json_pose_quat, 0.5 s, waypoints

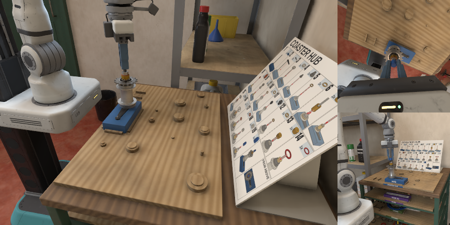R 404 -106 1042, 0 0 -100, 46 -89 0, 16. Camera 618 -668 1241, -11 84 -52, 99 16 4
{"arm": {"position": [0.404, -0.106, 1.042], "rotation": [0.001, 0.971, 0.238, 0.002], "gripper": 0.016}}

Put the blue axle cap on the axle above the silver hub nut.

{"arm": {"position": [0.405, -0.106, 1.034], "gripper": 0.010}}
